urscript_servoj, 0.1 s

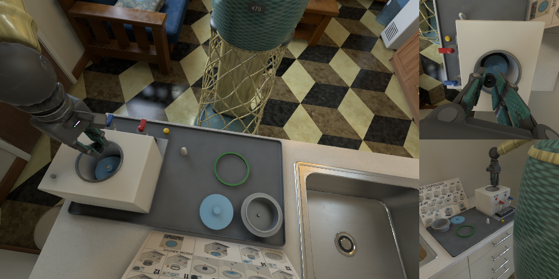R joints 129 41 36 98 118 64 -44, 772 -308 250, -1 0 -100, 99 -16 -1, 22. Torso joints 812. Base. Camera 919 -3 708, -46 -6 -88, -24 97 6
servoj([2.2486, 0.7133, 0.6340, 1.7163, 2.0622, 1.1123, -0.7685])
rq_move(204)
set_torso([0.812])
set_base([0.000, 0.000, 0.0000])

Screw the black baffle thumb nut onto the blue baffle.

servoj([2.2041, 0.6943, 0.6546, 1.6737, 2.0468, 1.1030, -0.8579])
rq_move(255)
set_base([0.000, 0.000, 0.0002])
